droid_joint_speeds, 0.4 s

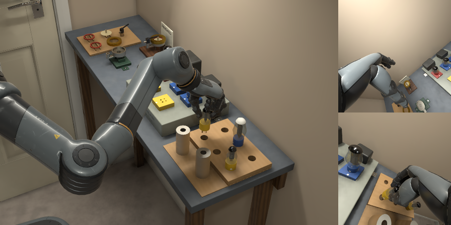R joints 40 59 -41 110 41 -75 57, 633 -223 95, 0 1 -100, 100 -8 -1, 19, tips 16 30 123, 25 64 124, 6 65 125, -13 42 56. L joints 94 81 -57 89 -91 86 -149, 576 230 398, 0 0 -100, -100 0 0, 96, tips 17 13 122, 29 -106 123, 6 -107 125, -18 -107 121. Torso joints 660. Camera 171 -1111 898, 29 72 -63, 93 -37 0

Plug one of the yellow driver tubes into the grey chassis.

[0.19, -0.04, -0.04, 0.18, 0.11, -0.18, -0.01, 0.96, 0.000, 0.000, 0.000, 0.000, 0.000, 0.000, 0.000, 0.000, 0.000, 0.000, 0.000, 0.000, 0.00, 0.00, 0.00, -0.01, 0.00, 0.00, 0.00, 0.00, 0.000, 0.000, 0.000, 0.000, 0.000, 0.000, 0.000, 0.000, 0.000, 0.000, 0.000, 0.000, -0.001]
